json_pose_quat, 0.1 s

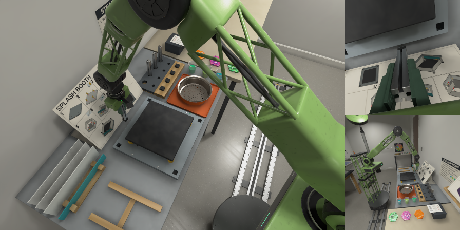R 881 166 152, 0 0 -100, -30 95 0, 19. Base. Camera 365 386 938, 36 -40 -84, -72 -69 2
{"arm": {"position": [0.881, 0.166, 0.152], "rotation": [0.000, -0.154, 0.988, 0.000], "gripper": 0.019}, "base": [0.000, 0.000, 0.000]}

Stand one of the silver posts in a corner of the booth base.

{"arm": {"position": [0.849, 0.219, 0.137], "rotation": [0.000, -0.158, 0.987, 0.000], "gripper": 0.000}}
